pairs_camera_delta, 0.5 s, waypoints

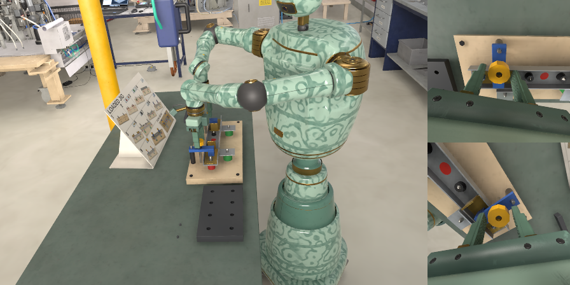R -43 -127 1631, 8 86 50, -90 -15 41, 47. L -55 -5 1425, 8 86 51, 27 -51 82, 47. Base. Camera 1693, -8 -86 -50

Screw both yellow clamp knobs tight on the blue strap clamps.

R: position x=+0 y=+0 z=+0 rotation rx=-4.9 ry=-53.7 rz=-31.2 | L: position x=-1 y=-1 z=+2 rotation rx=-4.9 ry=-53.6 rz=-31.6 | base forward=+0 left=+0 turn_left=+0.0
